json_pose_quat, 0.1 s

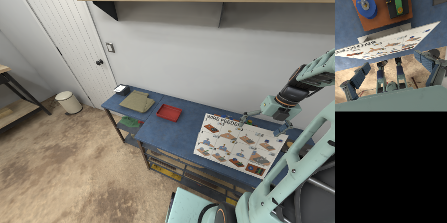R 455 -122 1089, 0 0 -100, 0 -100 0, 138. Base. Camera -5 165 1543, 65 26 -71, 37 -93 0
{"arm": {"position": [0.455, -0.122, 1.089], "rotation": [0.000, 1.000, 0.000, 0.000], "gripper": 0.138}, "base": [0.000, 0.000, 0.000]}

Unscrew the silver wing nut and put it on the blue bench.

{"base": [0.006, 0.016, 0.005]}
